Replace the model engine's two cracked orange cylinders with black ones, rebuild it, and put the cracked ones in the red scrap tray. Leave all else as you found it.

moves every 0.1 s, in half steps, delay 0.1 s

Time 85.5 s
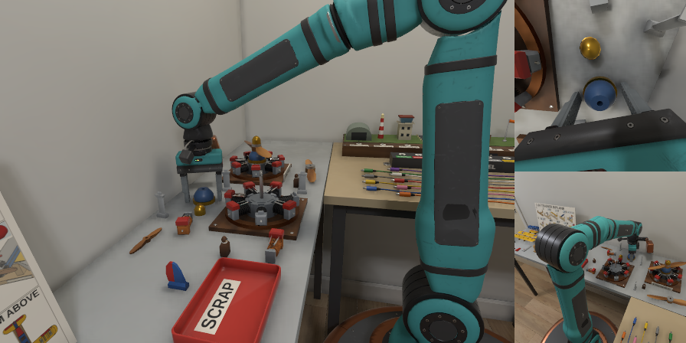C519 R463585441500600500400500493072

hold
R502498498500500500460
R502498498500500500460
R502498498500500500460
R502498500500500500490
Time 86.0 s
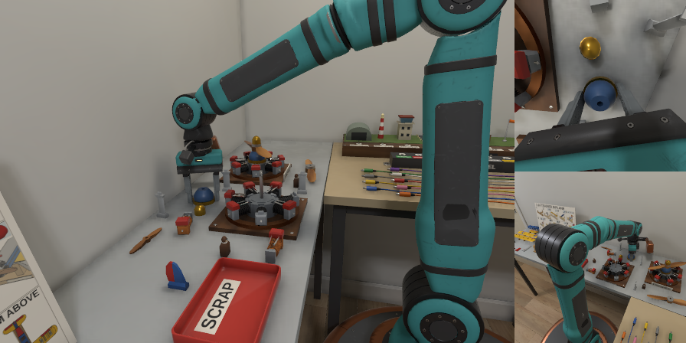C519 R463585441500600500400500493058

R502498500500500500490
R502498500500500500490
hold
R502498498
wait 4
R502482498
R504462498500498500500
R509430495500492500500
R519406490500482502500
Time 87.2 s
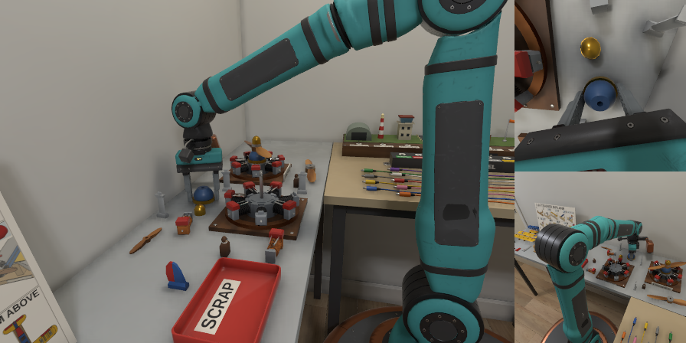C519 R463582441501600500400501492058

R536388479500464502500
R553382471500446500500
R568382462500430500500
R577386457500420500500
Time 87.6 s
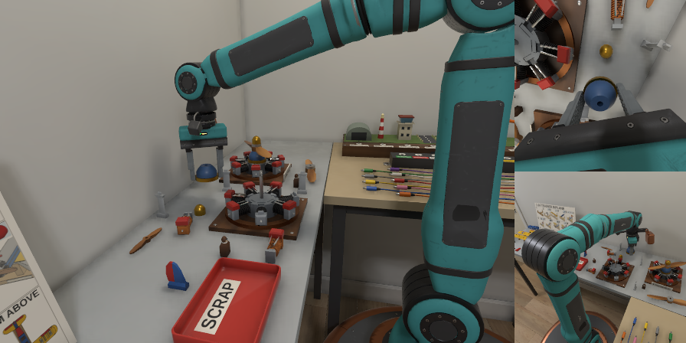C519 R468566438500600500404500474058

R581404454500414500500
R581424452500412500500
R581456452500412500500
R581478454500414500500
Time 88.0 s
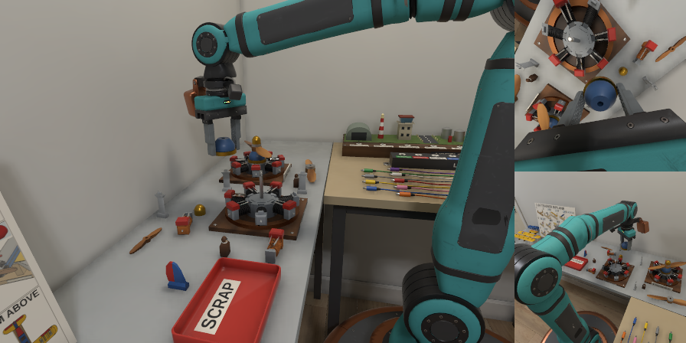C519 R482549430500600501429500430058

R581494456500416500500
R574500459500422500500
R562514466498436500500
R545528472498452500500
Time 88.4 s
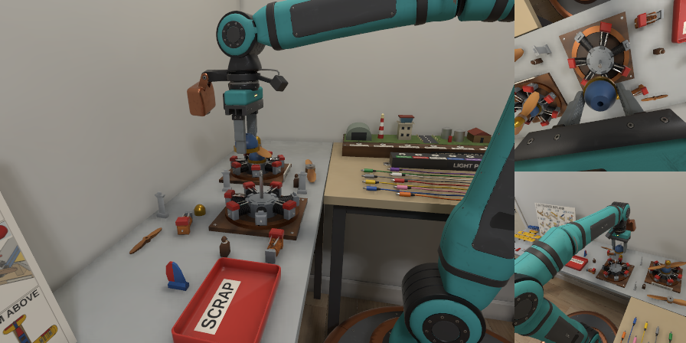C519 R497547421500600501479501402058

R528548483498472500500
R513554491500486500500
R504548496
R500532498
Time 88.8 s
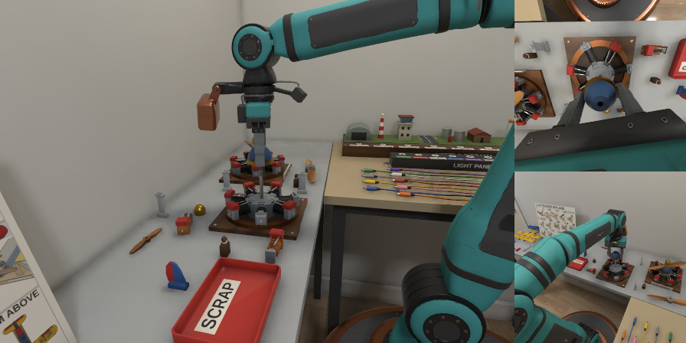C519 R501554418500600500496500400058

R502514498
R502502498
hold
hold
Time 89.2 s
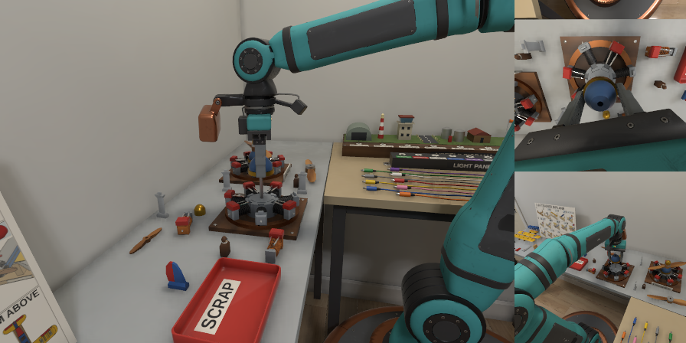C519 R501559418500600500496500400058

R500504498
R500510498
R498512500
hold
R500502498
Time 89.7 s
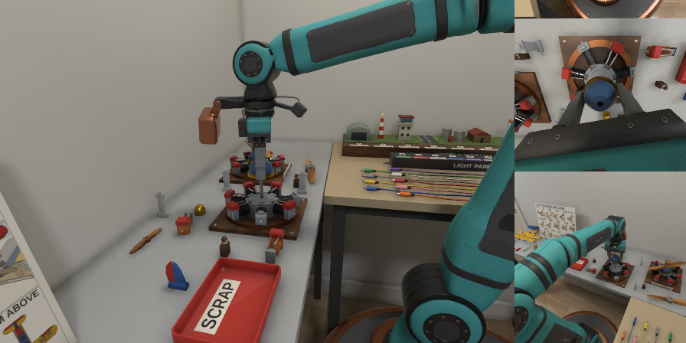C519 R501560418500600500496500400058

hold
R502498496
R504498498
hold
R502500500
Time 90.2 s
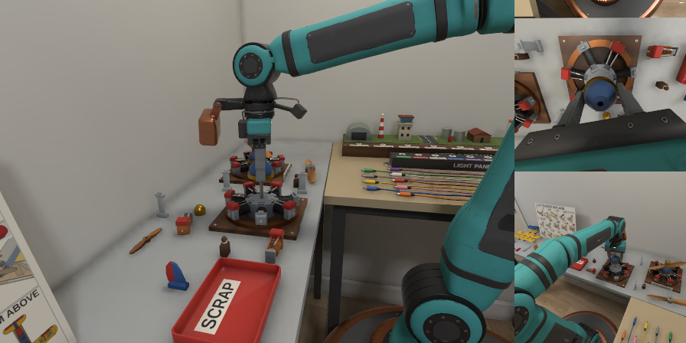C519 R501561418500600500496500400058

R500500500
R500502498
hold
hold
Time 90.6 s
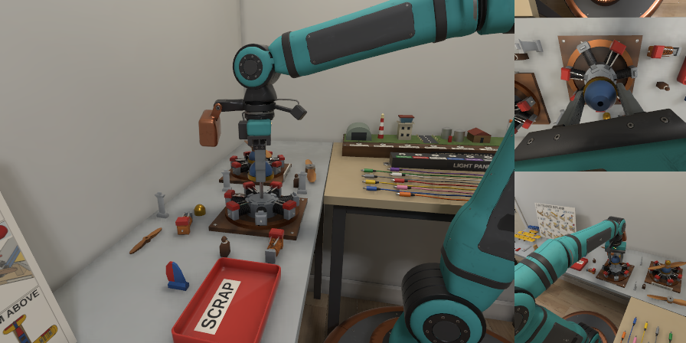C519 R501561418500600500496500400058

hold
R500508498
R502520498
R502534498
R502540498
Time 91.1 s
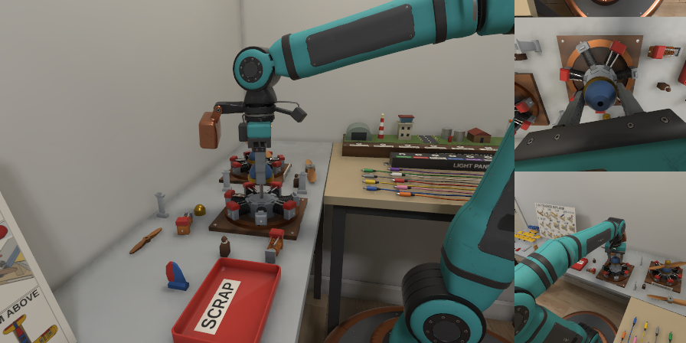C519 R501564418500600500496500400058

R502542500
R500542500
R500532500
R500522498
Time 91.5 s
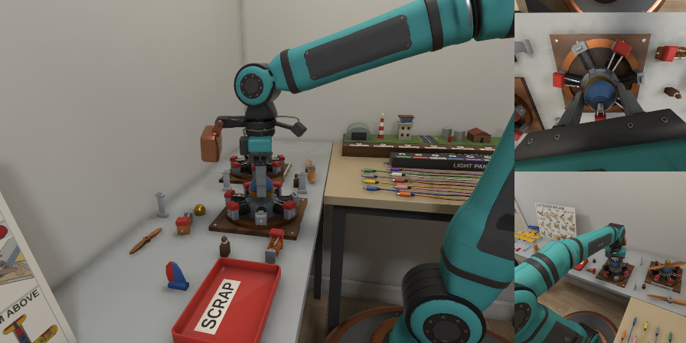C519 R501571418500600500496500400058

R502508498
R502502498500500500510
R502498498500500500509
hold
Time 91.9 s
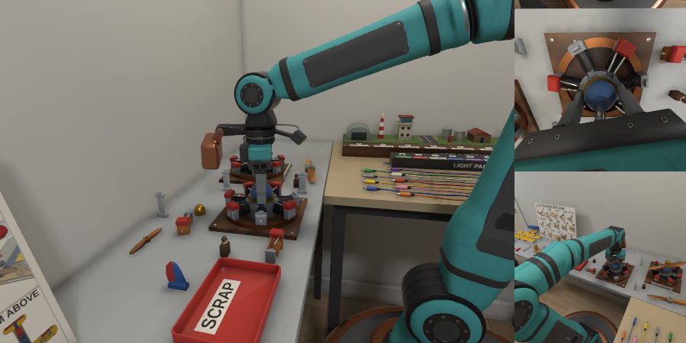C519 R501574418500600500496500400059

hold
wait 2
R500484498
R500464498
R502432500
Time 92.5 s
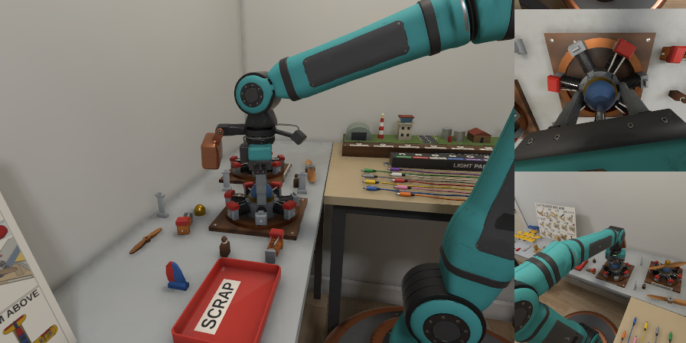C519 R501574418500600500496500400067

R502408500
R502394500
R498394496500498500473
R487412491500484500500
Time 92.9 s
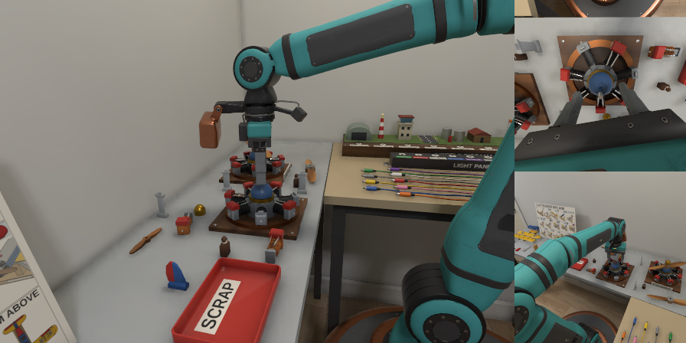C519 R501557418500600500496500400067

R470436483500464500500
R440466472500434498500
R414484459500406500500
R392498449500382500500
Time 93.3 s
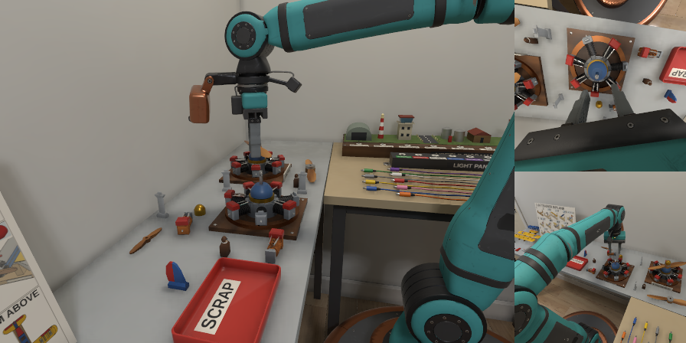C519 R497547416500600500515500401040

R381506442500368500500
R377528442500364500500
R381552442500368500500
R398580452498386500500
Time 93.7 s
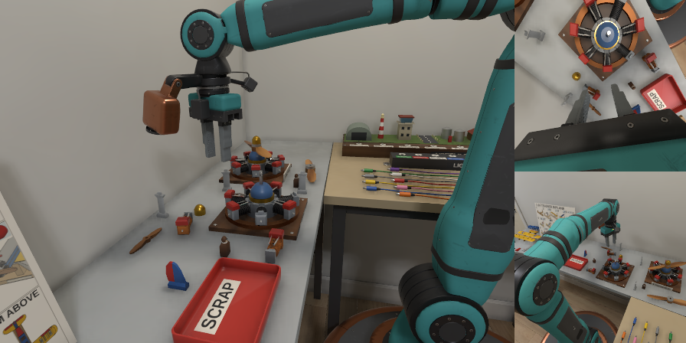C519 R474549406500600501585500447040

R422596460498408500500
R450600475498442502500
R475590486500468502500
R493564493500488502500
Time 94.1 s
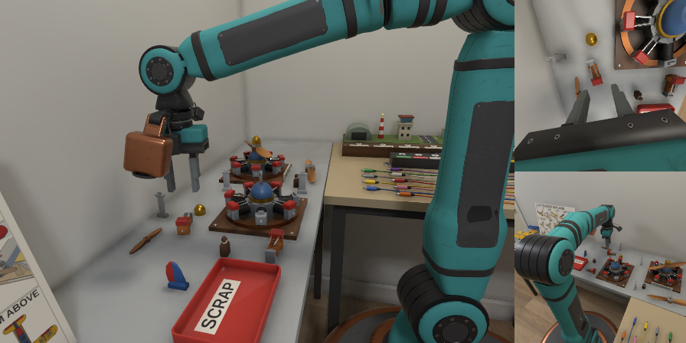C519 R460566400500600500600500497040

R498542498
R500520498
hold
hold
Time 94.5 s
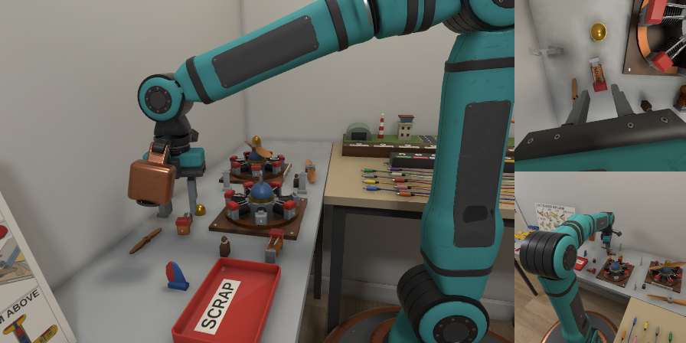C519 R459574399500600500600500500040

hold
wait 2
R502510500
R500522500500502500500
R500530498
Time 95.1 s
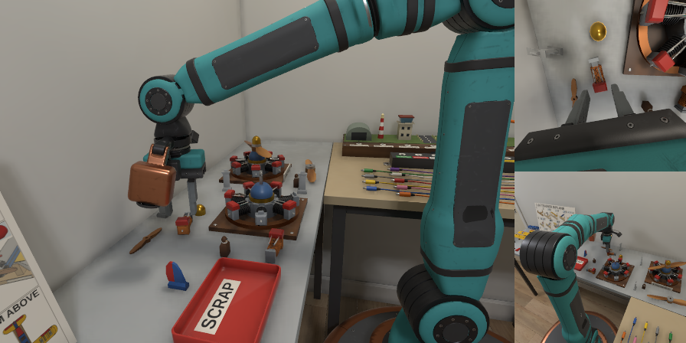C519 R459574399500600500600500500040

R500524498
R502514498
hold
hold
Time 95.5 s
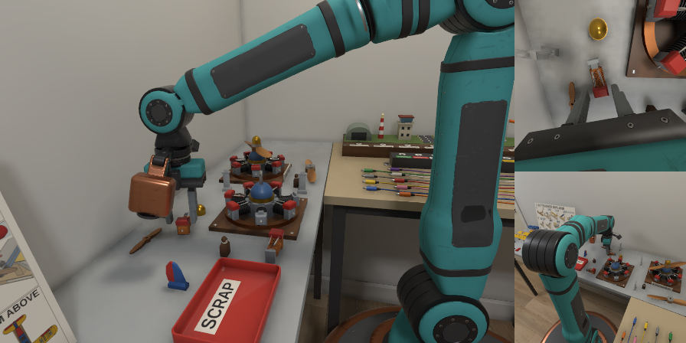C519 R459579399500600500600500499040

hold
R502498498500500500460
hold
hold
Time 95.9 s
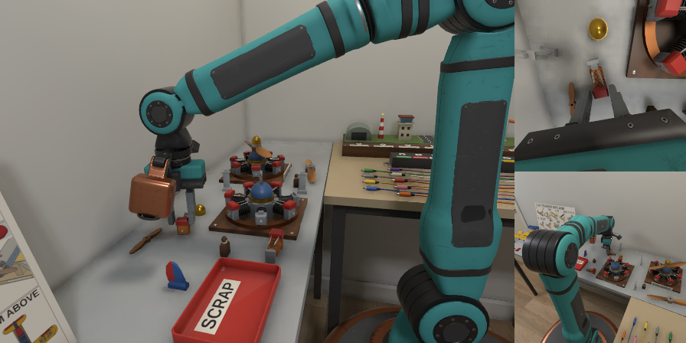C519 R459579399500600500600500499025

hold
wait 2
R504482500
R506462501
R518430500
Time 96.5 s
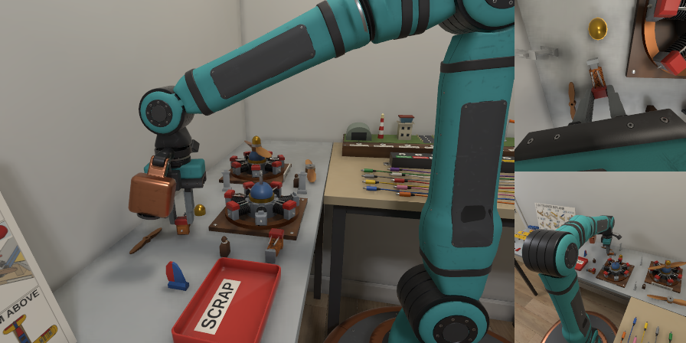C519 R459578399500600500600500499025

R534408499
R564394498500502500500
R593398497
R619422498500504500500
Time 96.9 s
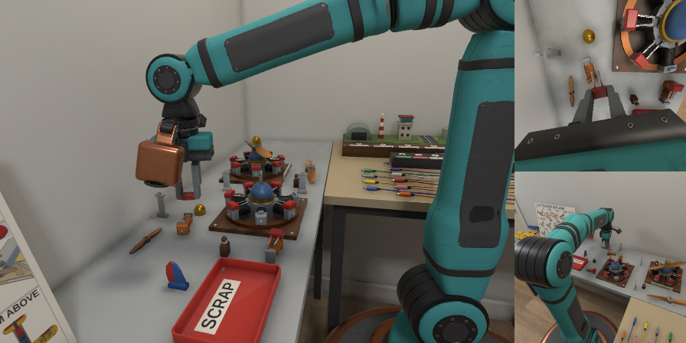C519 R466563399500600500600500499025

R633452497
R633478497
R623492498500502500500
R597506497
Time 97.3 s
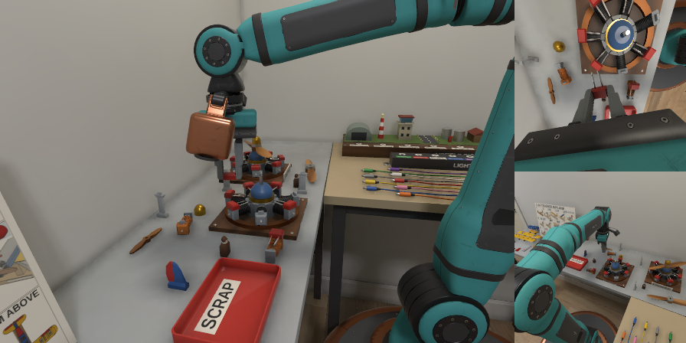C519 R488554399499600500600501497025

R570522499
R540550498
R520574498500502498500
R506582499
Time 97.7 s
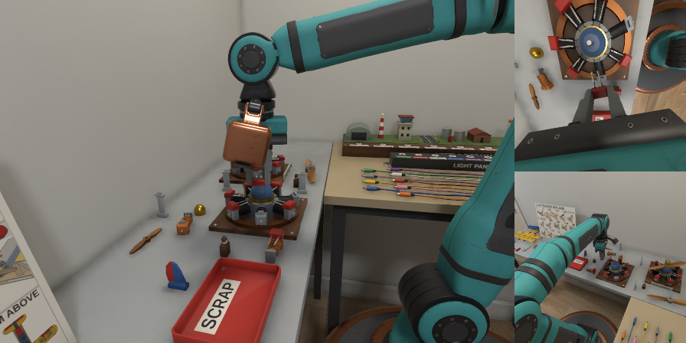C519 R500560398499600500600501497025

R500574498
R500552498
R502534498
R502514498
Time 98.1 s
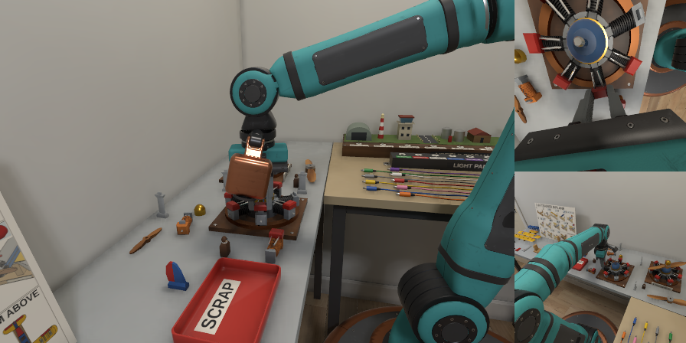C519 R500572398500600500600500496025

hold
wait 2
R500500498
R500504498
hold
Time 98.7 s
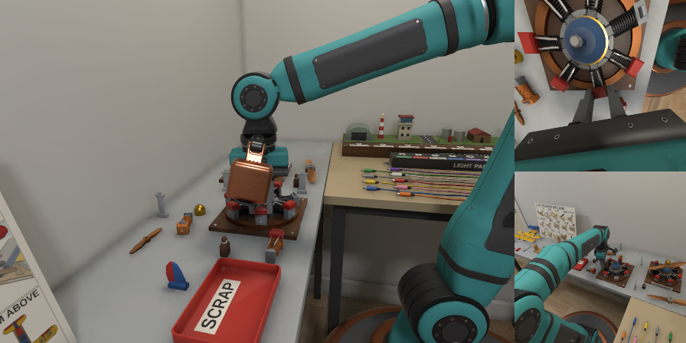C519 R500574398500600500600500496025

R502502500500500500513
hold
hold
R500498498
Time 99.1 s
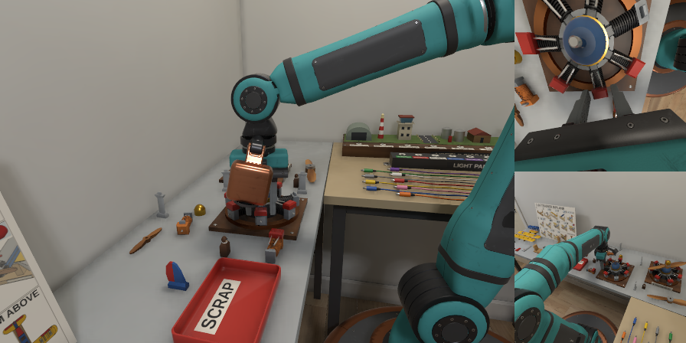C519 R500574398500600500600500496038

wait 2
R502482498
R502466498
R502446496500512500500
R503440494500528500503
R505452490500558500500
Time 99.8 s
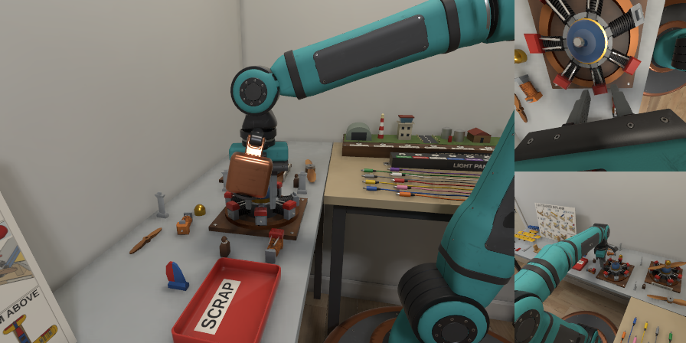C519 R500568398500600500600500492038

R507474487502586500500
R510492483502610500500
R510498479500620500500
R512498479500626502500
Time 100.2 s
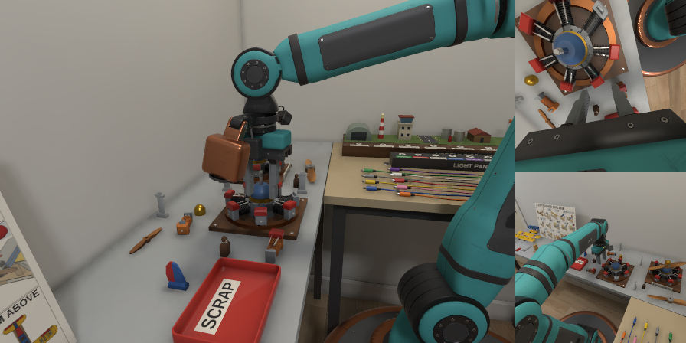C519 R501564396500600500587500451041

R512498479500628502500
R512498479500628500500
R510498479500628500500
R510498481500628500500
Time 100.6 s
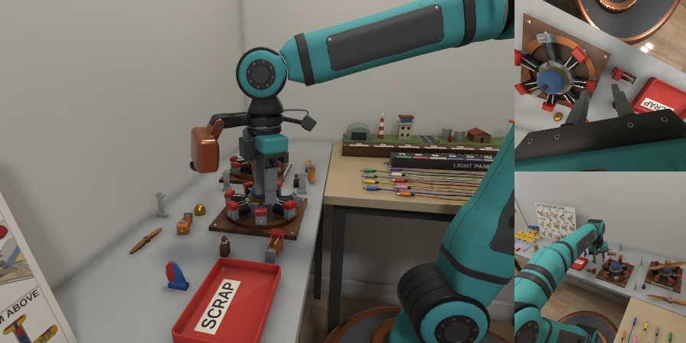C519 R503564393500600500527500404041

R510498481502628500500
R512498479500628500500
R512500479500628500500
R512500479500628500500
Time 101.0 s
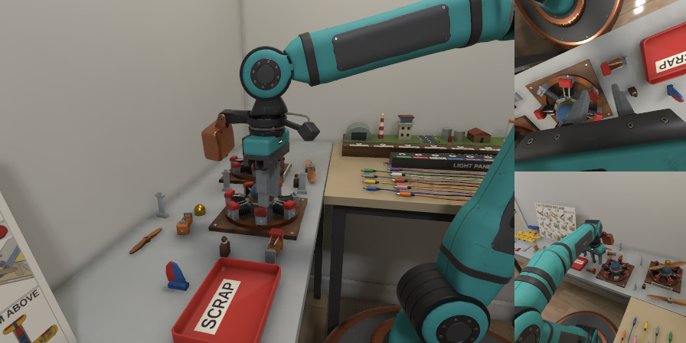C519 R505564390500600500451500413041

R510498479500626500500
R510498479500624500500
R510500483500614500500
R510508485500600498500
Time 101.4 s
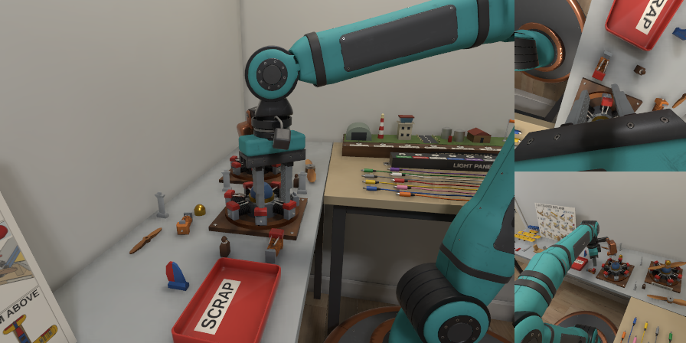C519 R507564386500600500402500482041

R505526488500574498500
R503544490500548500500
R503550494500524500500
R502542496
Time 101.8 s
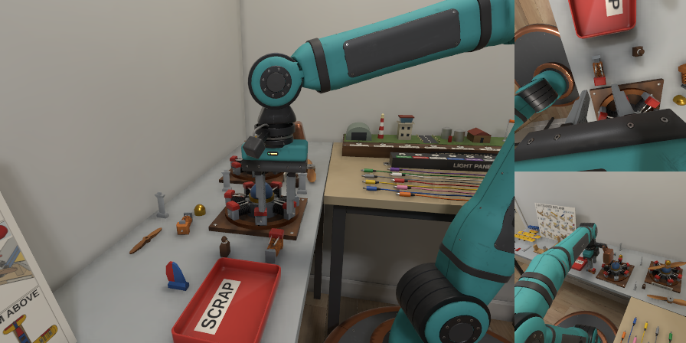C519 R508568384500600500403500523041

R500524498
hold
hold
hold
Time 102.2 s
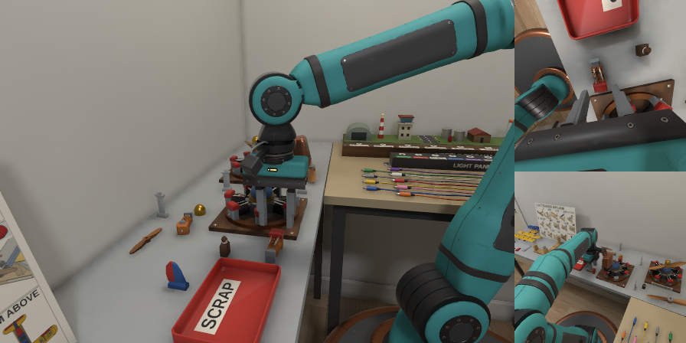C519 R508574384500600500404500527041

R500512500500504500500
R500524500500506500500
R500530500500506500500
R502524498
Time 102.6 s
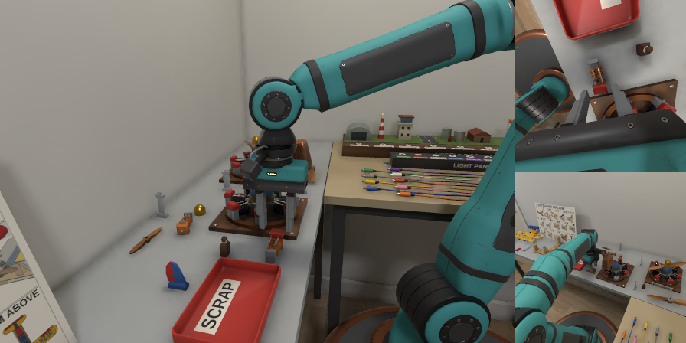C519 R508576384500600500404500529041

R502514498
hold
hold
R500500498500500500460
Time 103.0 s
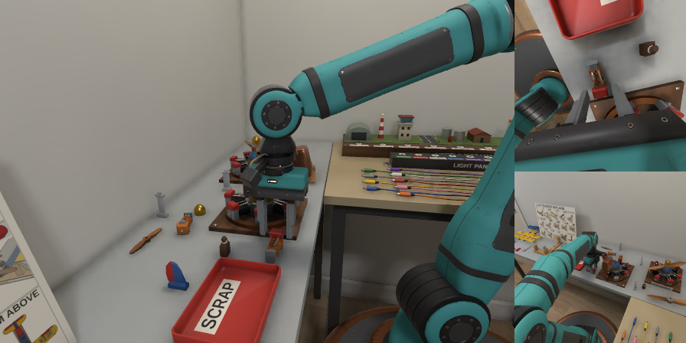C519 R508579384500600500405500530041

hold
hold
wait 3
R500484500
R502464502500502500500
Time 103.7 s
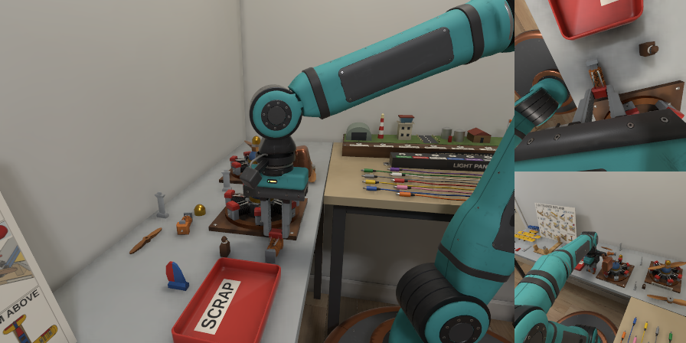C519 R508579384500600500405500530025

R505432513500512500500
R511410529500526500500
R520396558502548500500
R530400583502568500500
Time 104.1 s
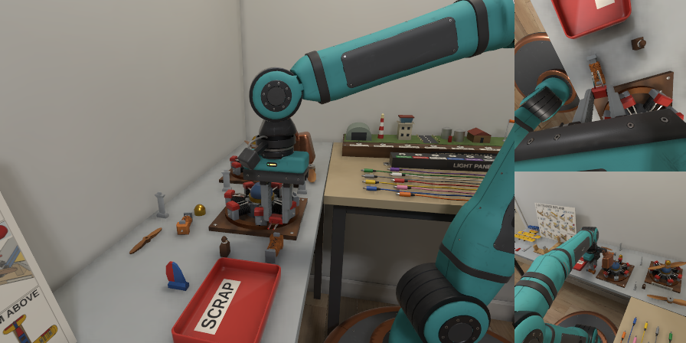C519 R508569386500600499407500536025

R536424604502586500500
R539452614500596500500
R539478616500596498500
R535492610502590498500
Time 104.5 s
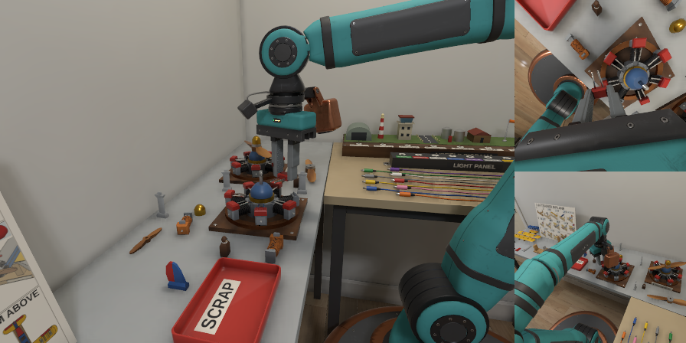C519 R515554405499600499439501579025

R529506589502572498500
R522520564502554498500
R514546538502532498500
R506572519502516498500
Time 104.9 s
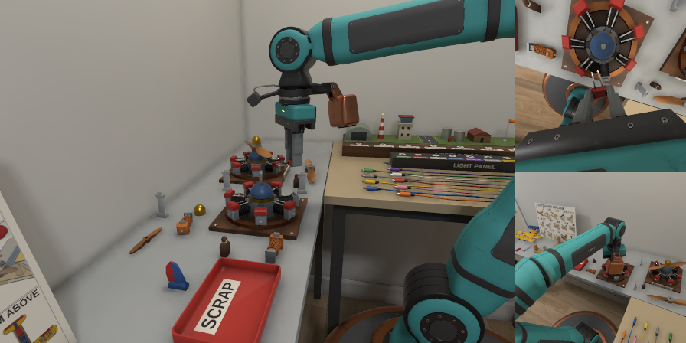C519 R520555419500600499474501597025

R502582504
R500578500
R500556498
R502538498
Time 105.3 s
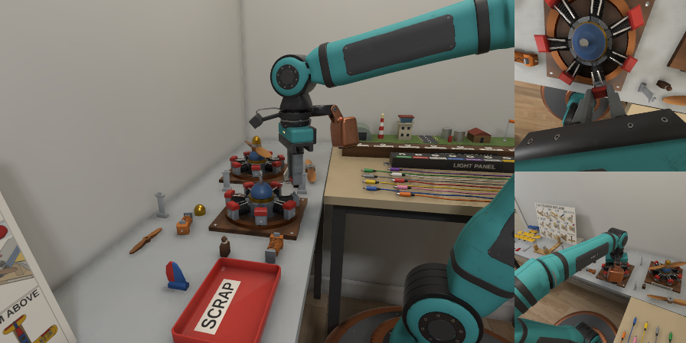C519 R521568422500600500481500598025

R502518498
hold
hold
hold
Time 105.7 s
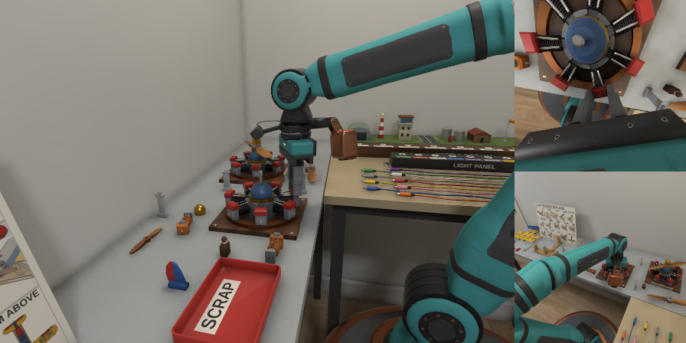C519 R521573422500600500481500598025

R500502498
R500504498
hold
R500502500500500500513
hold
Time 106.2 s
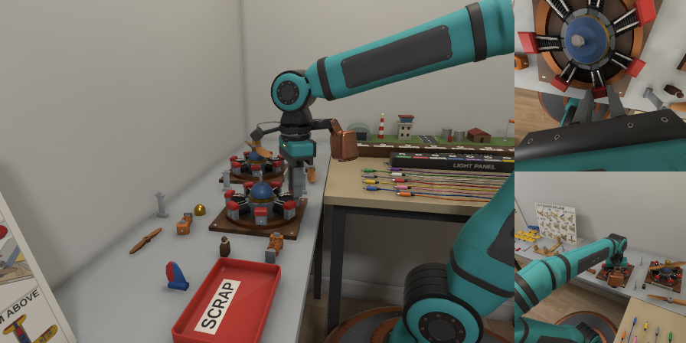C519 R521574422500600500481500598025

hold
R500498498
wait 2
R500482498
R500464500
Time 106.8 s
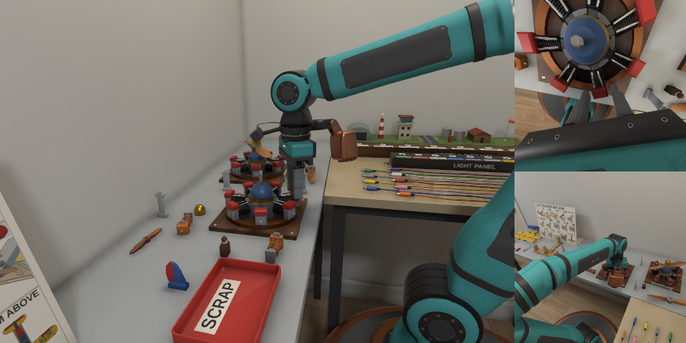C519 R521574422500600500481500598038

R502432502500494500500
R503412508500482500504
R508406523500456500500
R510416537500432500500
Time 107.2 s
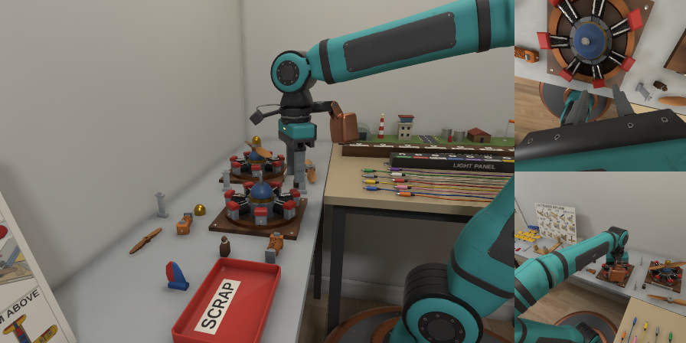C519 R521560423500600500471500596042

R515446552500408500500
R516472558500396500500
R518492562500390500500
R516496562502388500500
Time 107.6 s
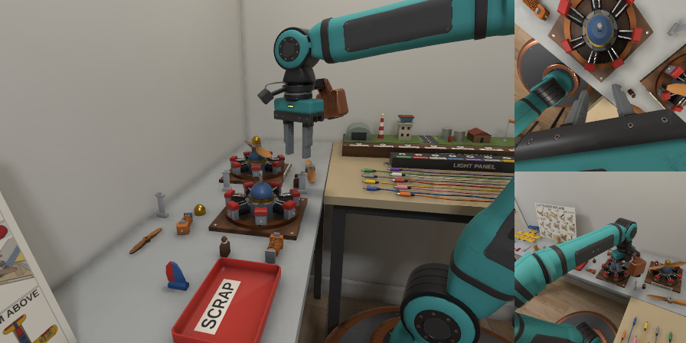C519 R524553432500600499428501569042

R518498562502388500500
R518500562502388500500
R518500562502388500500
R518500562502388500500
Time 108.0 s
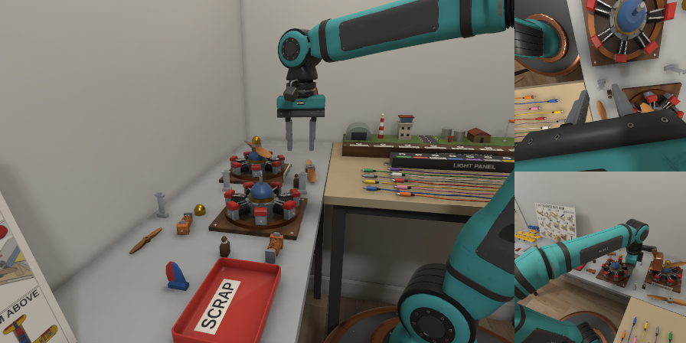C519 R527553443500600499400500507042

R518498562502388502500
R518498562500388500500
R518498562500386500500
R518500564500384500500
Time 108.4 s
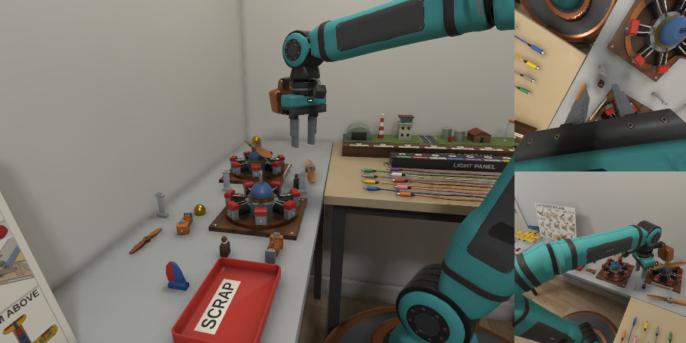C519 R530553454500600500418500442042

R520498564502382500500
R520498564502382500500
R520498564502382500500
R520498564500384500500
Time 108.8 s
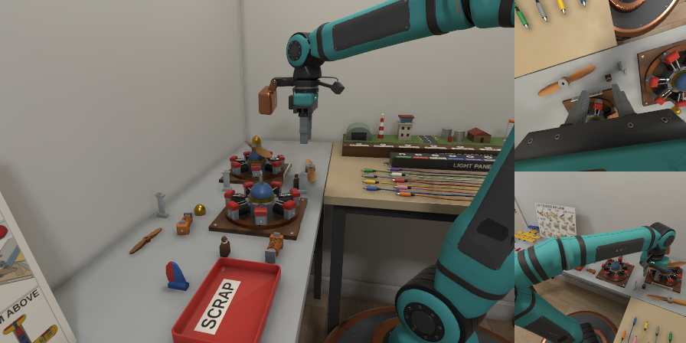C519 R533553466500600500477500403042

R518500564500384500500
R518498564500384500500
R518498564500382500500
R520504564500382500500
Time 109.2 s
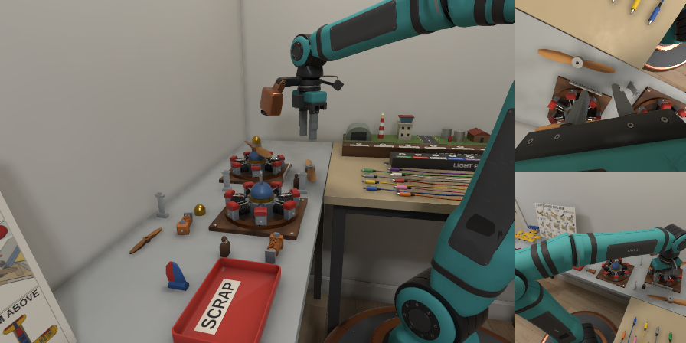C519 R536553478500600500547500412042

R520518564500382500500
R518542560502388500500
R515570552502406498500
R512590537502432498500
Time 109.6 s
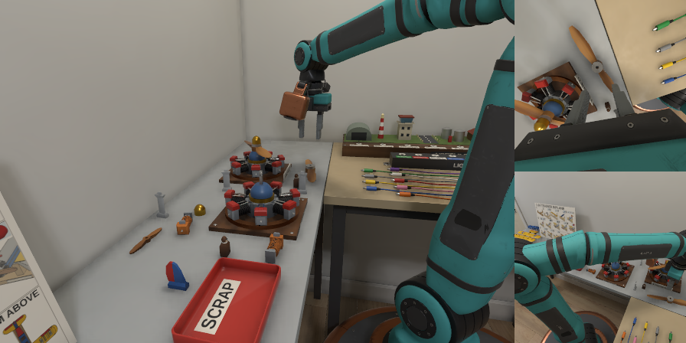C519 R540560490499600500595501469042

R508594521500460498500
R503580508500482500500
R502556500
R500534498
